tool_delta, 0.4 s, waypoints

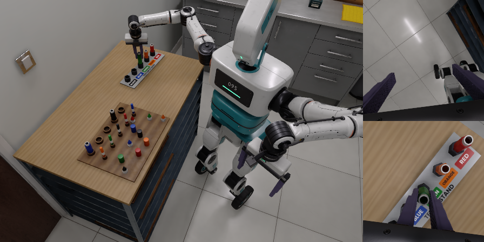R -254 1031 1363, -1 99 15, 100 0 5, 23. L 272 821 410, 0 100 0, -67 0 74, 128. Base. Camera 1129, 1 78 63, 100 -1 0

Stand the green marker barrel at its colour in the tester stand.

R497500517500500500494 L500500500 B500500500
